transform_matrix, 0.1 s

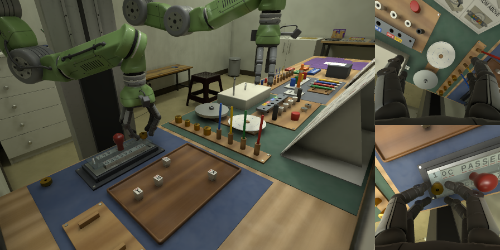R 311 -14 862, 0 0 -100, -18 -98 0, 27, tips 18 -21 146, 18 22 147, -18 21 146, -18 -21 146. L 466 364 996, 0 0 -100, 57 -82 0, 126, tips 18 74 147, 18 -74 147, -18 -74 147, -18 74 147. Base. Camera 842 -270 1172, -69 57 -45, 65 76 -3
right matrix: 0.984 -0.179 0.000 0.311 -0.179 -0.984 -0.003 -0.014 0.000 0.003 -1.000 0.862; gripper: 0.027; thumb: 0.018 -0.021 0.146; index: 0.018 0.022 0.147; middle: -0.018 0.021 0.146; ring: -0.018 -0.021 0.146
left matrix: 0.819 0.574 -0.001 0.466 0.574 -0.819 0.001 0.364 0.000 -0.001 -1.000 0.996; gripper: 0.126; thumb: 0.018 0.074 0.147; index: 0.018 -0.074 0.147; middle: -0.018 -0.074 0.147; ring: -0.018 0.074 0.147
base: 0.000 0.000 0.000

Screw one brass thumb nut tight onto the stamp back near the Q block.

right matrix: 0.939 0.345 0.001 0.308 0.345 -0.939 -0.004 -0.021 -0.001 0.004 -1.000 0.863; thumb: 0.018 -0.022 0.147; middle: -0.018 0.021 0.147
left matrix: 0.819 0.574 0.000 0.466 0.574 -0.819 0.000 0.364 0.000 0.000 -1.000 0.996
